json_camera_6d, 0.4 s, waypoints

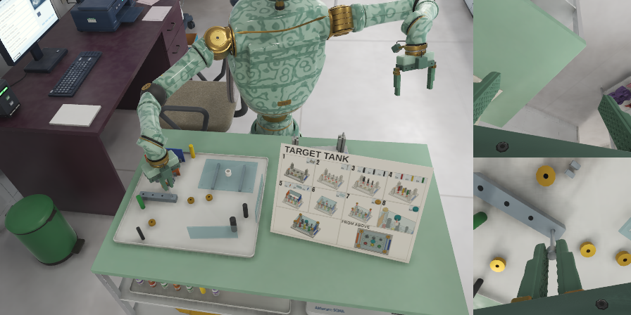R -235 95 1265, 9 69 72, 80 -48 36, 11. L 614 -239 1287, 15 90 41, 97 -21 9, 110. Base. Camera 1056, -8 -68 -73
{"right": {"position": [-0.235, 0.095, 1.265], "rotation": [-0.589, -0.543, 0.598, 0.803, -0.476, 0.358], "gripper": 0.011}, "left": {"position": [0.614, -0.239, 1.287], "rotation": [-0.167, -0.387, 0.907, 0.974, -0.207, 0.091], "gripper": 0.110}, "base": [0.000, 0.000, 0.000]}

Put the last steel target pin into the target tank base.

{"right": {"position": [-0.234, 0.039, 1.210], "rotation": [-0.590, -0.542, 0.599, 0.802, -0.482, 0.353], "gripper": 0.000}, "left": {"position": [0.614, -0.239, 1.287], "rotation": [-0.166, -0.387, 0.907, 0.974, -0.206, 0.091], "gripper": 0.110}, "base": [0.000, 0.000, 0.000]}
